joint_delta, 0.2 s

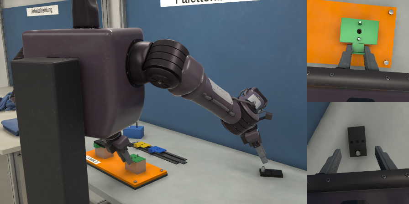R joints 46 29 -32 54 -72 -74 -26, 609 -384 77, 12 -44 -89, -97 -26 0, 70. L joints 41 50 -80 127 -54 -58 -62, 357 89 78, 41 -15 -90, -35 -94 0, 23. Torso joints 849. Base. Camera -682 -588 605, 86 46 -23, 46 -89 -3

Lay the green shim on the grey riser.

R500500501501499500501500 L500499501499496503502511 B500500500
